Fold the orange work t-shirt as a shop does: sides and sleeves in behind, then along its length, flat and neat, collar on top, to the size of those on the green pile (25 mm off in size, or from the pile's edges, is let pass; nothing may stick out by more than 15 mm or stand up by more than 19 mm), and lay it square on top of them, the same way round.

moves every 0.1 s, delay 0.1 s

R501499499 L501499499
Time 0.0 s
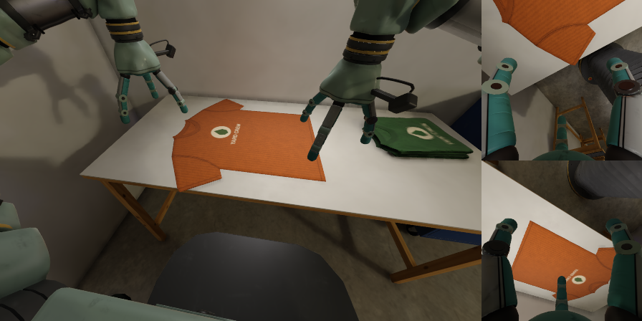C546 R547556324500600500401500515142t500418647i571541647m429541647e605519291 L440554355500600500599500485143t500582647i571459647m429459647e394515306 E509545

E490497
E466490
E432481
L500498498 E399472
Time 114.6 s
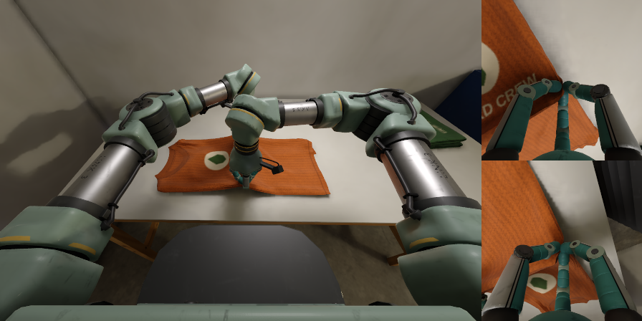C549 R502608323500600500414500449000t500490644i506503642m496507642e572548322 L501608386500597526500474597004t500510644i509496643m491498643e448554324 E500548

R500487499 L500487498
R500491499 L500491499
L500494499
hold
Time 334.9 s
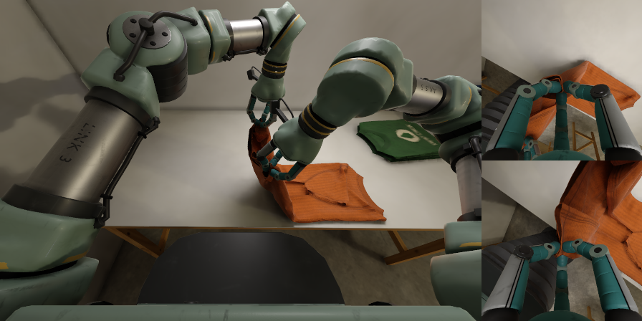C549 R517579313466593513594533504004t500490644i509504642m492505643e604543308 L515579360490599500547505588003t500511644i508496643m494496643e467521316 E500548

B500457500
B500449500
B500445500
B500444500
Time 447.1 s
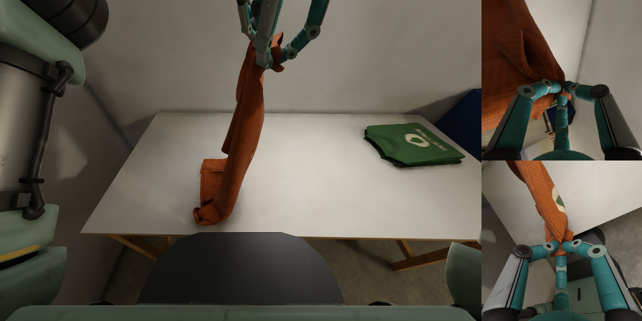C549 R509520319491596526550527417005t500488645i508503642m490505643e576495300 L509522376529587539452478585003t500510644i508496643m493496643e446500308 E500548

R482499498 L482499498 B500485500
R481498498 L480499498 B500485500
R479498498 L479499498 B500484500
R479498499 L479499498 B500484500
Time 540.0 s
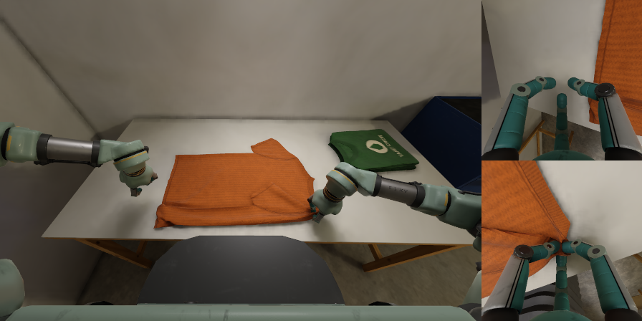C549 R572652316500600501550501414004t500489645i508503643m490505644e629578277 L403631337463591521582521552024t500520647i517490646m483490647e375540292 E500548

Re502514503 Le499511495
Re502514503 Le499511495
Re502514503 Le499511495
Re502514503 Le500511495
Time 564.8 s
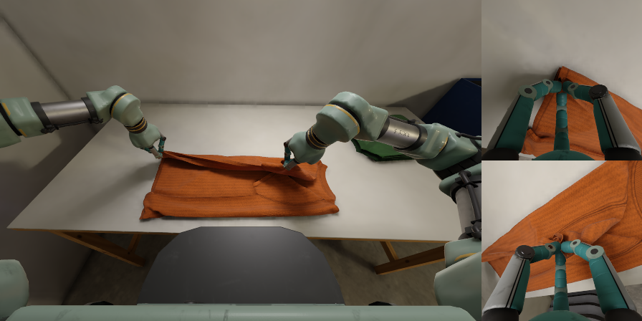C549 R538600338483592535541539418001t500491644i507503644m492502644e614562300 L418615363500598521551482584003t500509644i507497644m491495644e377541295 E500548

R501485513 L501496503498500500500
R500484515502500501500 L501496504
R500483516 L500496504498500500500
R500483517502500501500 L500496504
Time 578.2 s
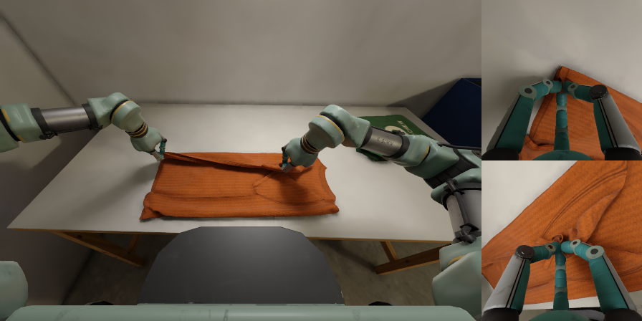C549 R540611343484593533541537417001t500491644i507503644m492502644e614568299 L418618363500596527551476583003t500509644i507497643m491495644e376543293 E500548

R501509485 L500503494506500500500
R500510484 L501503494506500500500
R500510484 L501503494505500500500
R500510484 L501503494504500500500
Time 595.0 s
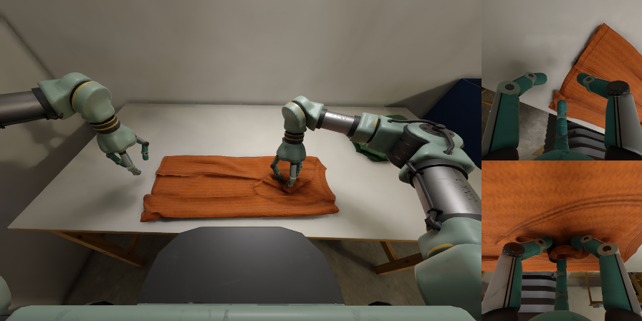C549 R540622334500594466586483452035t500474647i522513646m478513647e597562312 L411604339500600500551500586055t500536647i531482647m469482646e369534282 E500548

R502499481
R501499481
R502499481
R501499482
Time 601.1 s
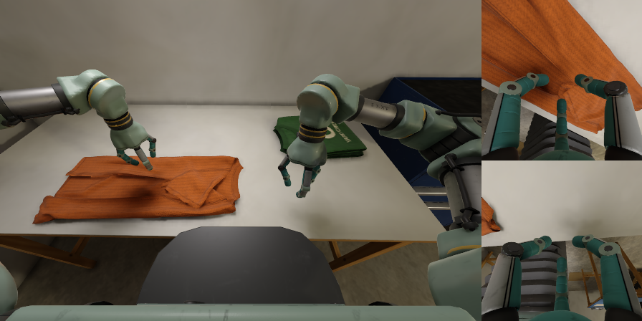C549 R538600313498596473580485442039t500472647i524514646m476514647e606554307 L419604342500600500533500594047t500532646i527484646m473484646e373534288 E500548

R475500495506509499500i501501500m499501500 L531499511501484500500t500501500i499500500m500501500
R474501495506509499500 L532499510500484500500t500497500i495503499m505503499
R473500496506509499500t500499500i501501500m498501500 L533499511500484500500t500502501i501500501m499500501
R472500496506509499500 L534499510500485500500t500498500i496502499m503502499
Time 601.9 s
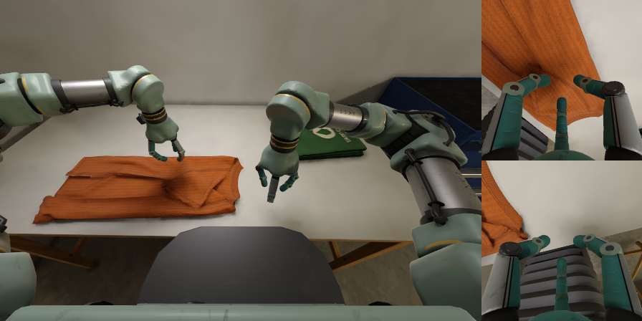C549 R520601312498599487566491426044t500470647i525515647m474515647e591557316 L440605350500600500499500600043t500530647i525485647m475485647e387535302 E500548

R471502497506509499500 L537499509500485500500
R471502497506509499500 L537500508500484500500
R472502497506509499500e466505509 L537500508500484500500
R472503498506509499500 L538501508500484500500
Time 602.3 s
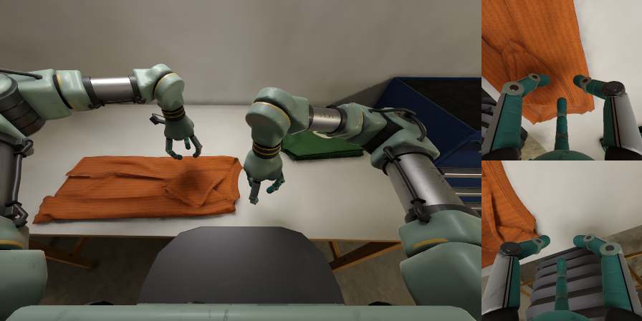C549 R511602311499600494558496419044t500470647i526515647m474515647e581558320 L452605353500600500481500598044t500530646i526485647m474485647e396535309 E500548

R472504498506508499500 L539501507500485499500
R471506499504506499500 L541502507500485499500
R471507500 L542503507501485500500
R471510501 L542505507501485500500
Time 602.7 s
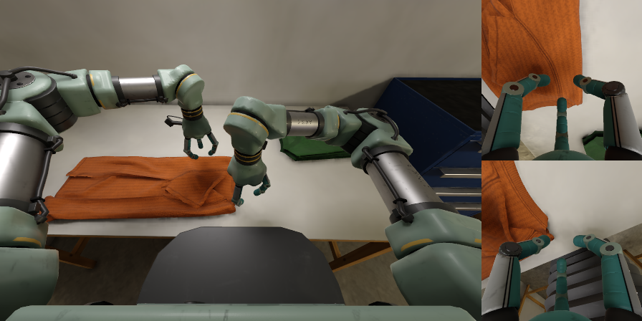C549 R501604311500600499551500414044t500470647i526515647m474515647e570559322 L465606356500600499464501593044t500530646i526485647m474485647e407537315 E500548

R472512501 L541507506501485500500
R475514501 L537508505
R478514501 L533509504500494500500
R483515500 L527509503
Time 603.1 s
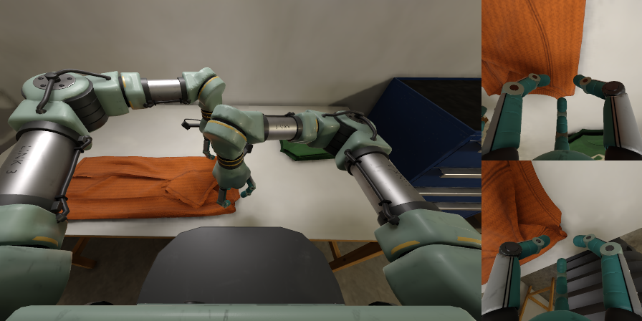C549 R492608312500600500550500414044t500470647i526515647m474515647e560562323 L478609358500600500450500587044t500530646i526485647m474485647e418540320 E500548

R486515500 L522510502
R490516500 L516512501
R493517499 L511515499
R496518499 L507519499
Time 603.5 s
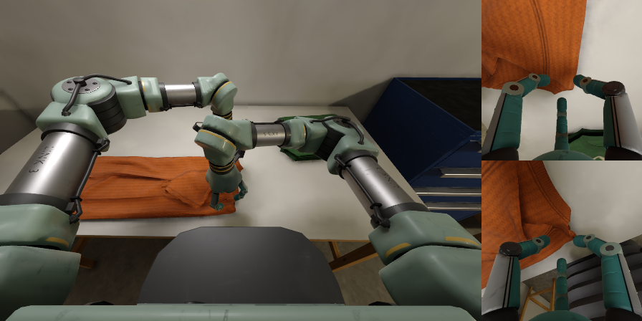C549 R487614312500600500550500414044t500470647i526515647m474515647e555565323 L485613359500600500449500586044t500530646i526485647m474485647e426543322 E500548

R498517499 L504520499
R499512499 L502515499
L501508499
hold
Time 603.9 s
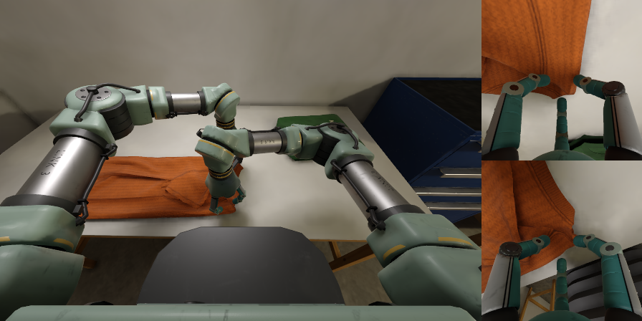C549 R486619312500600500550500414044t500470647i526515647m474515647e555569323 L487619359500600500449500586044t500530646i526485647m474485647e428547323 E500548

hold
hold
R501501500 L501501498
R501504500 L502504498
R502507501 L503507498
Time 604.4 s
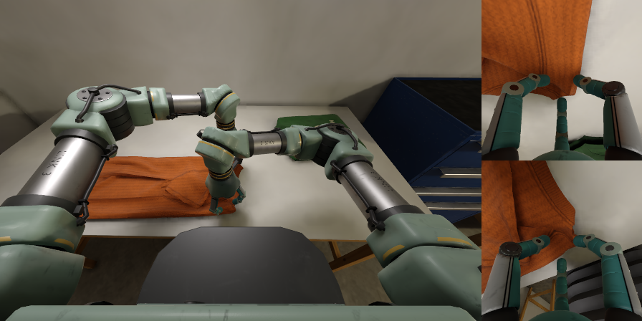C549 R486620312500600500550500414044t500470647i526515647m474515647e555569323 L487620359500600500449500586044t500530646i526485647m474485647e428547323 E500548

R501509501 L503508498
R501510500 L503509498
R501510499 L502510498
R501510499e502511498 L501510498
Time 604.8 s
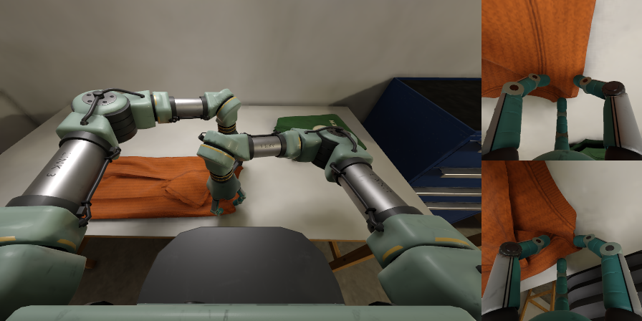C549 R487623313500600500550500414044t500470647i526515647m474515647e555571322 L488623359500600500449500586044t500530646i526485647m474485647e428549323 E500548

R501510499e501513497 L500510499
R500509499e501510498 L500509499
R500508499e501507498 L500508499
Re501504499
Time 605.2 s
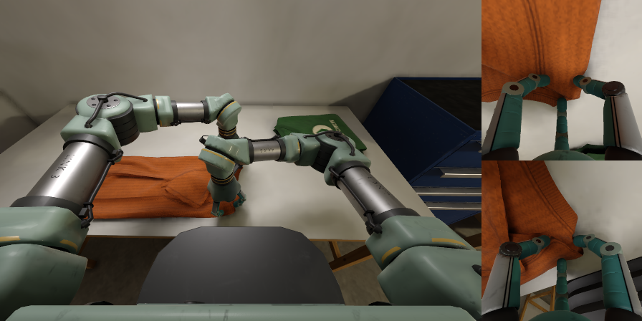C549 R487626313500600500550500414043t500471647i526515647m474515647e555574322 L488626359500600500449500586044t500529646i526485647m474485647e429551323 E500548

Rt500499500 L500505499
Li501499500
Lt500501501
hold
Lm500499500
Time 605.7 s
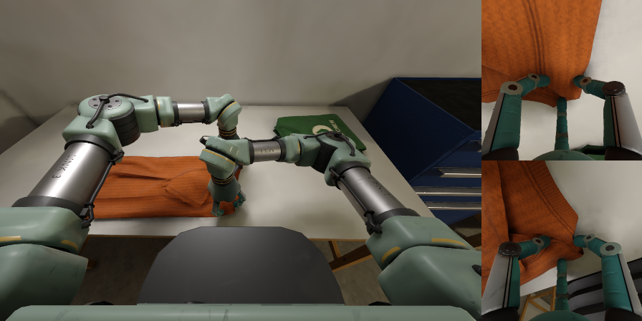C548 R486626313499600500550501414043t500471646i526515647m474515646e556575322 L488626359500600500449500586044t500529646i526485646m474485647e429552324 E500548

hold
Rt500500501i499499500 Lt500500501m501500500
Rt500502500i496498499m503498500 Lt500498499i499501500m503502499
Rt500506498i492495497m508495498 Lt500494498i494503498m508505497
Rt500509497i488493495m511493496 Lt500492497i491506497m511506496
R501504499i491494497 Lt500493498i491505498m509505497
Rt500506499i493496498m507496498 Lt500491497i488507496m511506495
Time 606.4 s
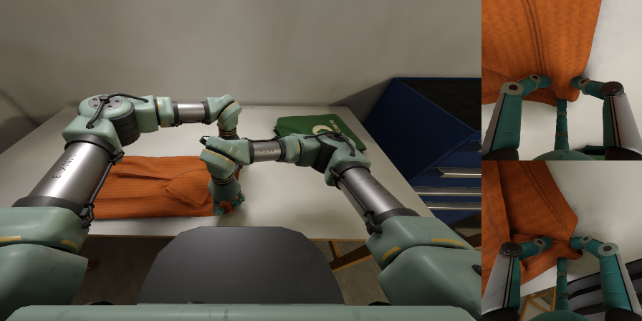C548 R486626314499600500550501414031t500475645i519511644m480511644e556575322 L488626359500600500449500586033t500525645i522487644m480489645e429552324 E500548

R501502498i497498500m503498500 Lt500494499i492505498m507504497
Li494503499m505503499
Rm500500501 L500501499t500499501i498501500m501501501
R500502497t500503500m501500500 L499501499i500500501m500500501
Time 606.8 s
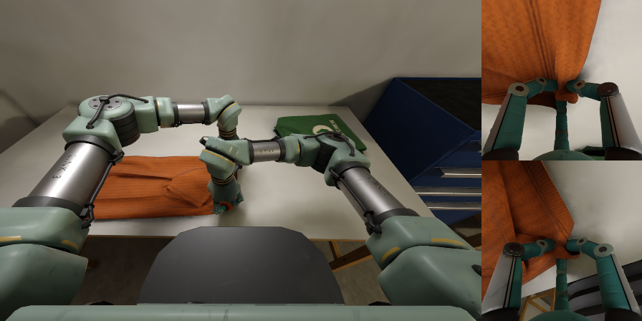C549 R486627314499600501550501414021t500479644i515508644m485508643e556575322 L488627359500600500449500586016t500517643i514492642m488493642e429552323 E500548

Lt500501501i501499501m499500501
Rt500505499i496498498m504498499 Lt500500501i500500501m500500501
R500502498t500507498i493496497m507497497 L499501498
Rt500510497i489494495m510495496 Lt500498500i497502499m503502499
R500502497t500510497i489493495m510495495 L498502499t500495499i493504498m507504497
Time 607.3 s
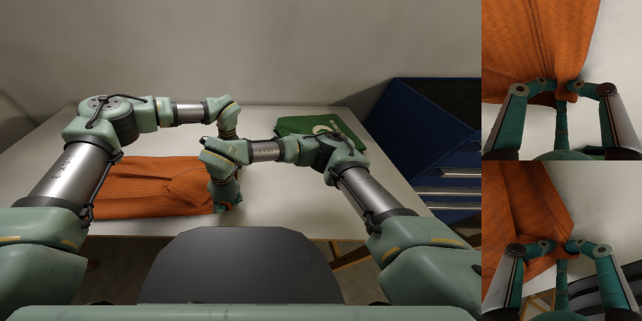C549 R486627314499600501550501414015t500482644i512507643m488507642e555575322 L487626359500600500449500586017t500517644i515491643m487492644e428552323 E500548

R500501497i492495496m507496496 L498502499i494504498m506504497
R500501497m507496497 Lt500494498i492505496m508505496
Rt500506498i494497497m506497498 Lt500496499i494504498m505504498
R499501498t500508497i491495495m509496496 L499501499t500495499i493504497m507505497
Rt500509497i490494495
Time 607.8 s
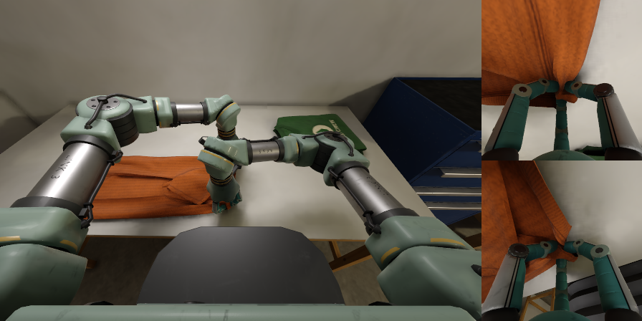C549 R486627313500600500550501413010t500485644i510506642m489505642e555575322 L487627359500600500449500586009t500513643i511494642m491494642e428552323 E500548

Rt500513494i486492491m514493492 L498501499t500492497i490506495m510506494
R499501497i485491491m514492492
Rt500515492i482490488m518490489 Lt500490495i487507493m513508492
R499501497t500515492i482490488 L498501498
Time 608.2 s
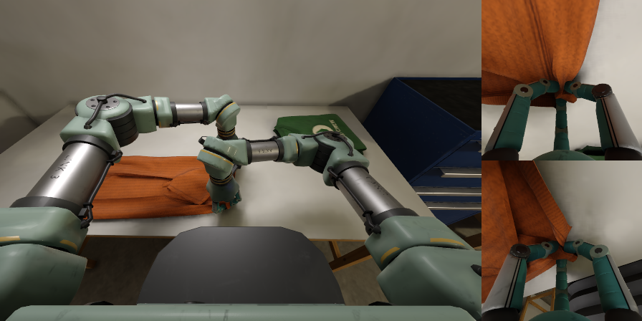C549 R485627313500600500550500414007t500486644i509505642m490505642e555575322 L487627359500600500450500586007t500512643i510494642m492494643e428552323 E500548

Rt500516492i481490487m519490488 Lt500490495
R499501498t500517491i480489486m520490487 L498501499t500486492i482510488m518511487
R499501498m520489486 L498501499
Ri479489485 Lt500484491i480511486m520512485
R499501498t500517490 L498501499
R498501498 L498501499m520513485
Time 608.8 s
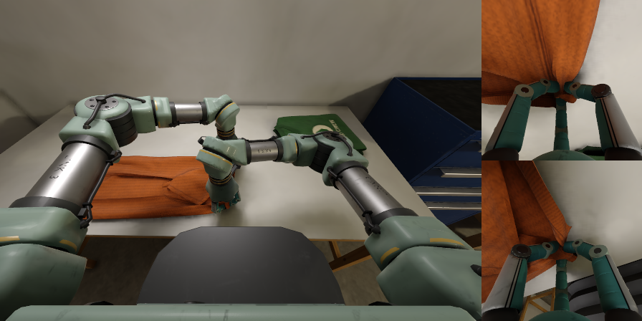C549 R485626313500600500550500413006t500487644i509505643m491505642e554574322 L486627359500600500450500586005t500511643i509494642m493495643e427552323 E500548

Lt500484491i480512486
L497501499
hold
hold
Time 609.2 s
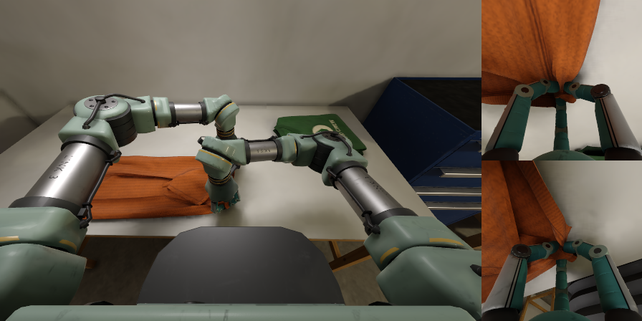C549 R485626313500600500550500413006t500487644i509505643m491505642e554574322 L486627359500600500450500586005t500510643i510494643m493494643e427552323 E500548

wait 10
R499497497500500499500 L499497499500500499500
R499494497501500498500 L499494499500500498500
R499490497501500497500 L498490500500500497500
R498488497501500496500 L498487500500500496500i479512485m520513484
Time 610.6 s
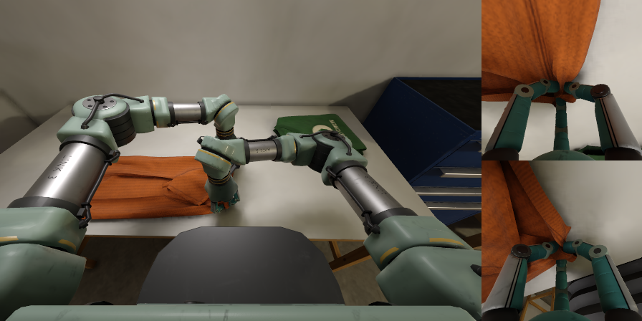C549 R485626313501600500550500413006t500487644i509505643m490504642e553574322 L486626359501600500450501586005t500510643i510495643m493495643e426552323 E500548

R498485497502500495500 L498484499500500496500
R498484497502500495500i480489485 L498483499499500495500
R497484497502499495500 L497483499499500494500
R497484497502499494500 L496484499499500494500
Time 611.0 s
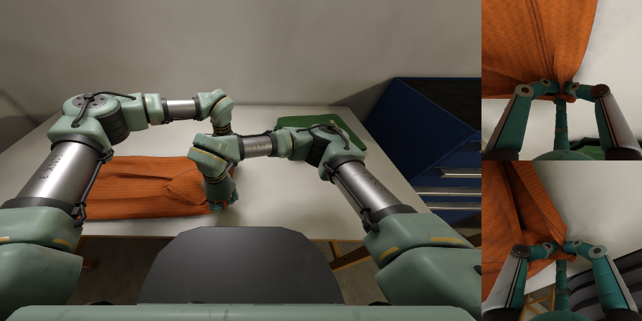C549 R484622313505600502550499413006t500487644i509504643m490504642e549569323 L485622359505600499450503586005t500510644i510495643m493495643e423550322 E500548

R496484497503499493500 L496484499500500493500
R495484497503500492500 L495484499500500493500
R494484498503500492500 L494484499500500492500
R493485497503500492500 L493485499499500492500
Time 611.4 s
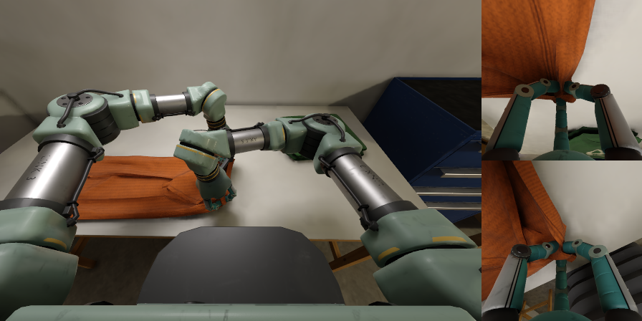C549 R483617312513599505551498414006t500487644i509504643m490504642e544562323 L484617359513599499450508586005t500510643i510495643m493495643e418549321 E500548

R492485497503499492500 L492486499499500491500
R491486497503499491500 L491487499499500491500
R490487498503499491500 L489487499500500491500
R489488498504499491500 L489488499500500491500t500484490
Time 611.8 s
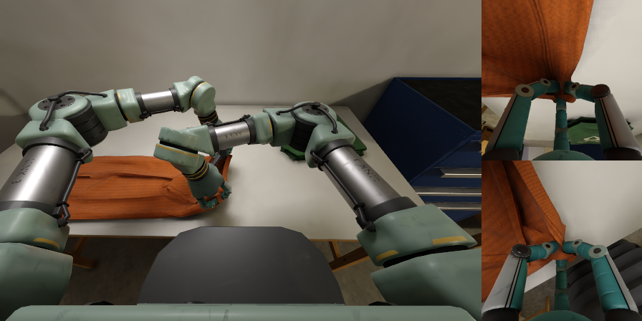C549 R481612312522597508551496414006t500487644i509504643m491504642e536554323 L482613359523597498451513586005t500510643i510495643m493495643e412550318 E500548

R489489498503499492500 L489489499500500492500
R489490498503499492500e473478491 L489490499500500492500
R490492498503500493500 L490491499500501493500
R492493498503500494500 L492493499499500494500
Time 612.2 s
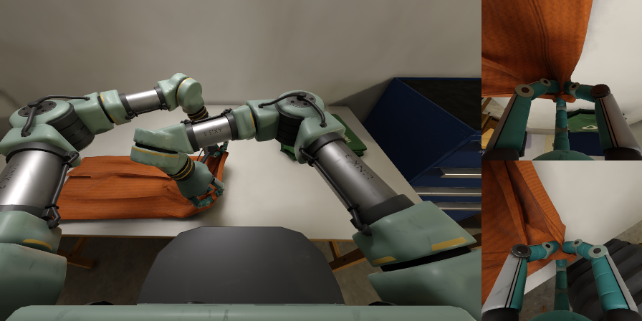C549 R477609312532594512551493414006t500487644i509504643m491504642e527548320 L478609359532595497453518586005t500510643i510495643m493495643e405551315 E500548

R495495498 L495495499500500496500
hold
hold
R501499499500499500500
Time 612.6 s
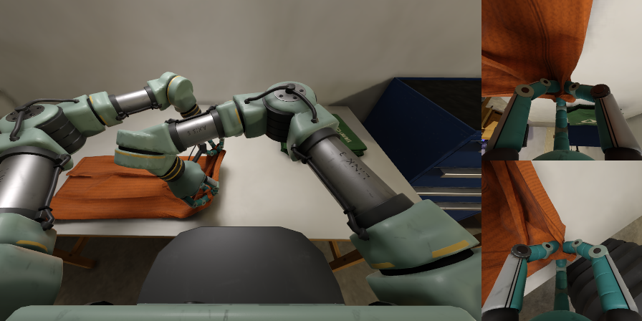C549 R475607312537592514551493414006t500487644i509504643m491504642e521543318 L476607359537593497454521586005t500510643i510495643m493495643e402552314 E500548

L501499499500500500500
hold
hold
hold
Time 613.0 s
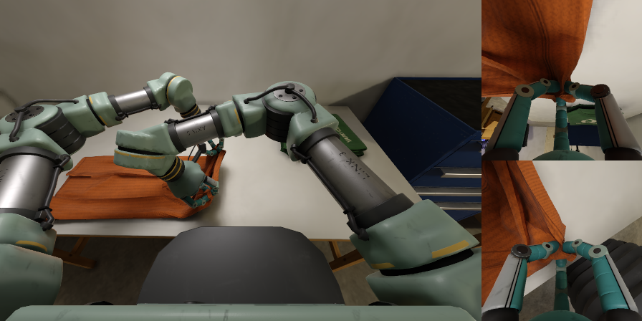C549 R475607312537592514552493415006t500487644i509504643m491504642e521543318 L476607359537593497454521586005t500510643i510495643m493495643e401552314 E500548

hold
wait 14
B500505500
B500516500
B499531500
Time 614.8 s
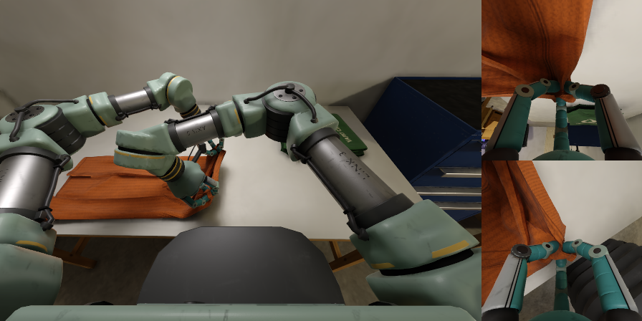C549 R474607312536592514552493415006t500487644i509504643m491504642e521543318 L475607359537593497454521586005t500510643i510495643m493495643e401552314 E500548

B499543500
B499551500
B499553500
B499550500
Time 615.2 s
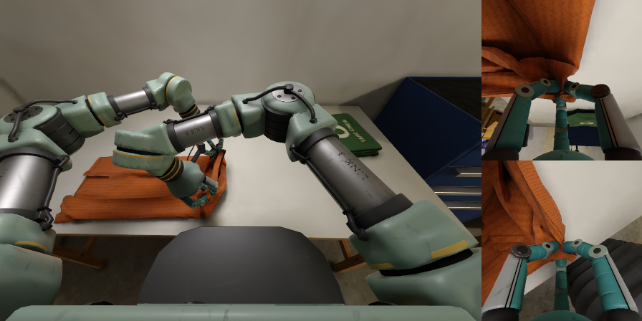C549 R475607312537592514552493415006t500487644i509504643m491504642e523543318 L475607359537593497454521586004t500510643i510495643m493495643e404552313 E500548

B500542500
B500530500
R505498499 B500515500
hold
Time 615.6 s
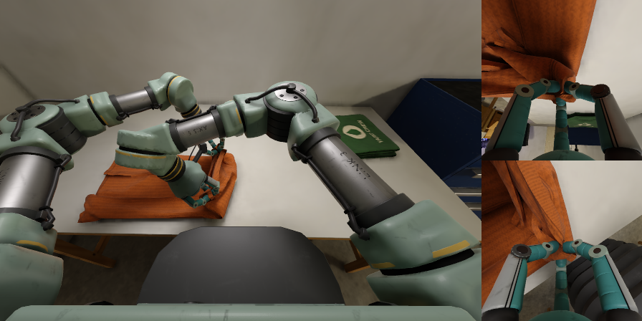C549 R476608312537592514552492415006t500487644i509504643m491504642e524543318 L477608359538593497454522586004t500510643i510495643m493495643e405552314 E500548

hold
L502498499
hold
hold
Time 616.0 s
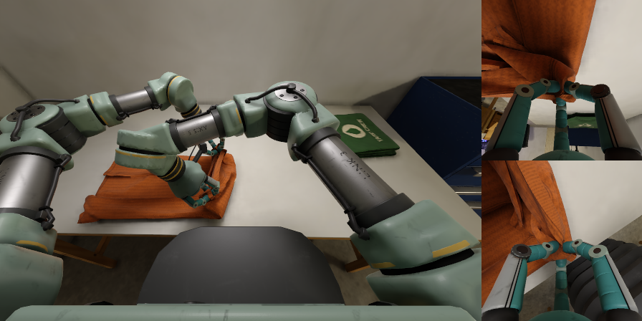C549 R475607312536592514552493415006t500487644i509504643m491504642e521543318 L476607359537593497454521586004t500510643i510495643m493495643e401552314 E500548

hold
hold
hold
hold
